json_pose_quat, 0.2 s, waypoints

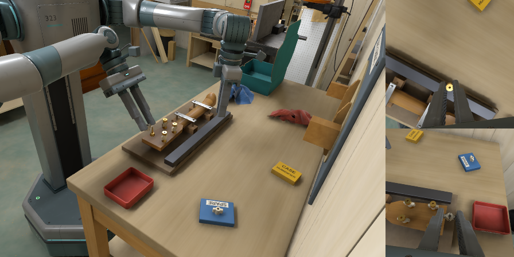R 581 -32 134, 60 10 -79, 17 -99 0, 26. L 699 181 151, 0 0 -100, 71 -70 1, 13. Base. Camera 1084 -479 581, -50 67 -56, 76 65 10
{"right": {"position": [0.581, -0.032, 0.134], "rotation": [0.027, -0.944, -0.079, -0.320], "gripper": 0.026}, "left": {"position": [0.699, 0.181, 0.151], "rotation": [0.003, 0.922, 0.388, 0.001], "gripper": 0.013}, "base": [0.000, 0.000, 0.000]}

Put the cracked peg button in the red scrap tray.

{"right": {"position": [0.612, -0.091, 0.122], "rotation": [0.037, -0.941, -0.104, -0.321], "gripper": 0.000}, "left": {"position": [0.699, 0.180, 0.151], "rotation": [0.002, 0.922, 0.388, 0.001], "gripper": 0.000}}
